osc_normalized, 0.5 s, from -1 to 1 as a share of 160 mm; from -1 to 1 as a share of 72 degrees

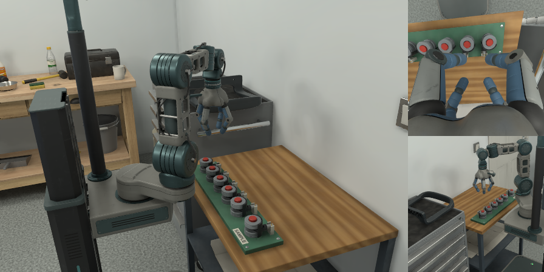R 376 98 220, 0 0 -100, 76 65 0, 55, tips 0 -37 157, 37 0 158, 0 37 158, -37 0 157. Base. Camera -38 -1086 714, 28 88 -39, 95 -31 -3

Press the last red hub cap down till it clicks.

done
